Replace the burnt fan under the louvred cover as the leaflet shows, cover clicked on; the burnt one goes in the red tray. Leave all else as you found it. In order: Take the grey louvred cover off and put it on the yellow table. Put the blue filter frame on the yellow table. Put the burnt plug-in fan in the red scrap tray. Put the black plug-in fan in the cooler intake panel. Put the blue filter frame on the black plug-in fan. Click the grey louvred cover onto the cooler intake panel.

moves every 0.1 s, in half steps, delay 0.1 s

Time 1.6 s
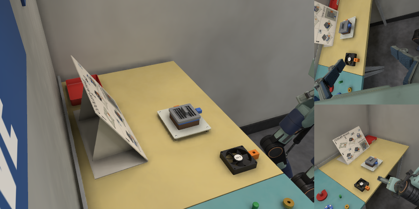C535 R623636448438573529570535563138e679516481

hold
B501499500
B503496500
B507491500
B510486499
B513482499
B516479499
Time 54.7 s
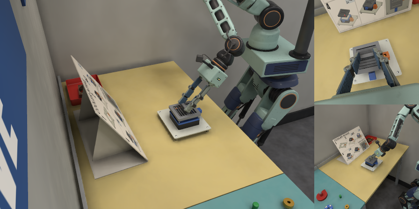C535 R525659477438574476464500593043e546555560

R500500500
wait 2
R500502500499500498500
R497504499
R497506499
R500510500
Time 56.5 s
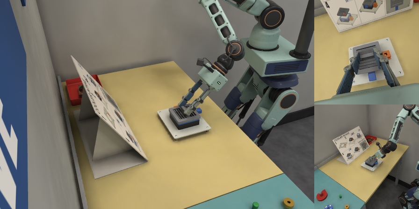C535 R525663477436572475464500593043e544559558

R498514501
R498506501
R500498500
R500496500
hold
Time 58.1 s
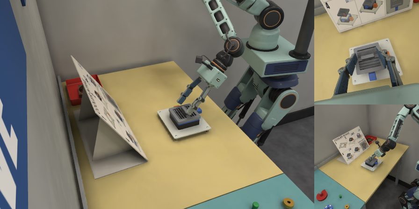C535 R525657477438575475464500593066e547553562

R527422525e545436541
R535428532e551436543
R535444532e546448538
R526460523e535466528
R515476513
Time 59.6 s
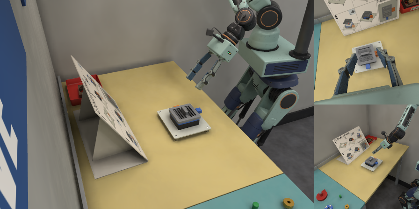C535 R534637485438575475463501593066e560537574

hold
hold
hold
hold
hold
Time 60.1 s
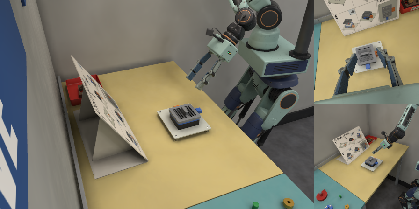C535 R534637485438575475463501593066e560537574

done
